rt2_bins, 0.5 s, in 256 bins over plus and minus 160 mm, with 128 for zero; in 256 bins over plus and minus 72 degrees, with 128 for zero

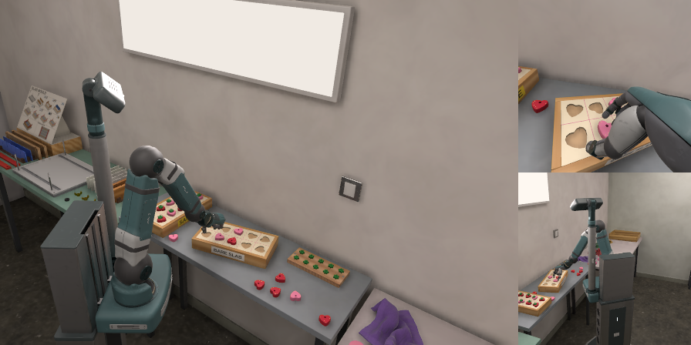R 280 398 101, -19 39 -90, 89 46 1, 32, tips 16 14 124, 15 79 126, 7 43 73. Camera 366 -966 1081, 6 89 -46, 100 -4 6

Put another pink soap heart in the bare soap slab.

0 24 160 101 116 121 173 170 128 128 128 128 128 128 128 128 128
